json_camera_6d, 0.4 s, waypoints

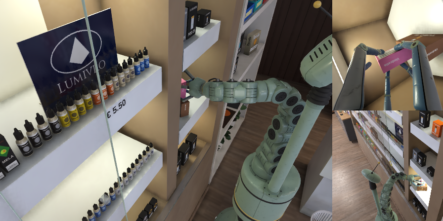R 73 -130 1233, -48 -17 86, -74 60 -30, 51, tips 0 -26 192, 39 -13 191, 24 33 191, -16 22 192, -58 -19 191. Camera 2046, 0 -78 -63
{"arm": {"position": [0.073, -0.130, 1.233], "rotation": [0.464, 0.781, 0.418, -0.742, 0.600, -0.298], "gripper": 0.051, "thumb": [0.000, -0.026, 0.192], "index": [0.039, -0.013, 0.191], "middle": [0.024, 0.033, 0.191], "ring": [-0.016, 0.022, 0.192], "little": [-0.058, -0.019, 0.191]}}

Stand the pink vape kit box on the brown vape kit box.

{"arm": {"position": [0.073, -0.130, 1.233], "rotation": [0.464, 0.780, 0.420, -0.741, 0.602, -0.298], "gripper": 0.072, "thumb": [0.000, -0.038, 0.192], "index": [0.054, -0.018, 0.192], "middle": [0.033, 0.046, 0.192], "ring": [-0.023, 0.032, 0.192], "little": [-0.058, -0.018, 0.191]}}
